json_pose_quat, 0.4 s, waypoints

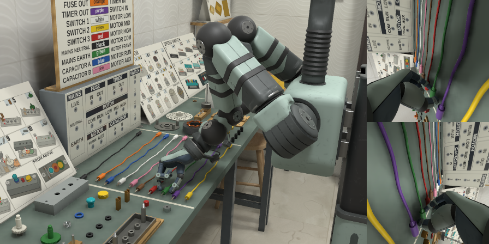R 386 -181 11, 1 -59 -81, 100 0 1, 10, tips 11 23 105, 12 55 105, 5 36 63, -9 34 56. L 386 205 11, 1 59 -81, -100 1 -1, 11, tips 12 -23 104, 13 -56 105, 5 -37 63, -9 -34 56. Base. Camera -43 1190 566, 34 -88 -32, -93 -37 3
{"right": {"position": [0.386, -0.181, 0.011], "rotation": [0.225, 0.673, 0.670, -0.217], "gripper": 0.010, "thumb": [0.011, 0.023, 0.105], "index": [0.012, 0.055, 0.105], "middle": [0.005, 0.036, 0.063], "ring": [-0.009, 0.034, 0.056]}, "left": {"position": [0.386, 0.205, 0.011], "rotation": [0.224, -0.671, 0.673, 0.215], "gripper": 0.011, "thumb": [0.012, -0.023, 0.104], "index": [0.013, -0.056, 0.105], "middle": [0.005, -0.037, 0.063], "ring": [-0.009, -0.034, 0.056]}, "base": [0.000, 0.000, 0.000]}

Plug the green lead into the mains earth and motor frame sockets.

{"right": {"position": [0.386, -0.181, 0.008], "rotation": [0.223, 0.673, 0.671, -0.217], "thumb": [0.013, 0.024, 0.105], "index": [0.013, 0.056, 0.106]}, "left": {"position": [0.385, 0.205, 0.008], "rotation": [0.223, -0.671, 0.673, 0.216], "gripper": 0.000, "thumb": [0.014, -0.038, 0.100], "index": [0.015, -0.042, 0.101], "middle": [0.005, -0.037, 0.060], "ring": [-0.009, -0.034, 0.054]}}
